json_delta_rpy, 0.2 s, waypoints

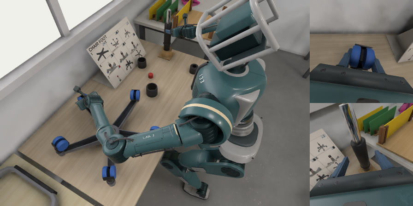R 469 -480 246, 75 -52 -41, -57 -82 0, 78. L 693 193 118, 73 -25 -64, -32 -95 1, 51. Base. Camera 39 607 955, 28 -54 -79, -89 -46 0

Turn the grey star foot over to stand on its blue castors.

{"left": {"position": {"x": -1.6, "y": -5.2, "z": 0.0}, "rotation": {"roll": 0.0, "pitch": 0.0, "yaw": -1.0}, "grip": 0.38}}
